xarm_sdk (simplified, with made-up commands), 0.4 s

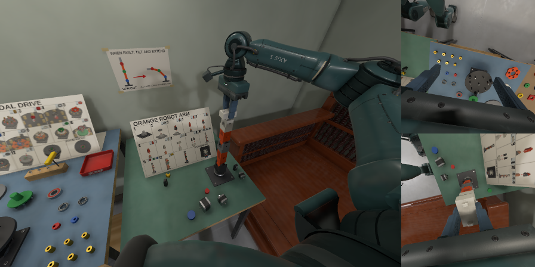R 474 -289 376, 0 0 -100, 100 0 0, 30. L 274 393 379, 0 0 -100, 0 100 0, 110. Base. Head -22 38. Camera 109 -32 621, 73 -29 -62, -37 -93 0
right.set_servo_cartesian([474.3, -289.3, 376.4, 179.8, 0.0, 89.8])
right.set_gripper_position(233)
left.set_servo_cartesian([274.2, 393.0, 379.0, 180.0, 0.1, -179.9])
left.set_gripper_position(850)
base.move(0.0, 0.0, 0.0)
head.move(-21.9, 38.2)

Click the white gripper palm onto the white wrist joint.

right.set_servo_cartesian([474.5, -288.4, 376.4, 179.8, 0.0, 89.8])
right.set_gripper_position(326)
left.set_servo_cartesian([274.1, 393.4, 379.0, 180.0, 0.1, -179.9])
base.move(-0.3, -0.1, 0.0)
